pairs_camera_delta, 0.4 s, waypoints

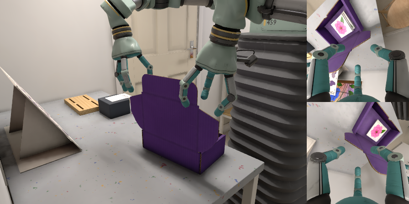R -60 -51 717, 22 96 15, 74 -6 -67, 72, tips 0 -44 147, 38 22 147, -38 22 147. L 123 0 556, -17 86 49, 68 46 -57, 71, tips 0 44 147, 38 -22 147, -37 -22 147. Base. Camera 416, -3 -94 -33

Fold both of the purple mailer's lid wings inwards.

R: position x=+4 y=+39 z=+8 rotation rx=+2.0 ry=+8.3 rz=+1.2 grip=+1 thumb thumb_x=+0 thumb_y=+0 thumb_z=+0 index index_x=+0 index_y=+0 index_z=+0 middle middle_x=+0 middle_y=+1 middle_z=+0 | L: position x=-7 y=+35 z=+18 rotation rx=+1.5 ry=-7.4 rz=-4.3 grip=-1 thumb thumb_x=+0 thumb_y=+0 thumb_z=+0 index index_x=+0 index_y=+0 index_z=+0 middle middle_x=+0 middle_y=+0 middle_z=+0 | base forward=+0 left=+1 turn_left=+0.0
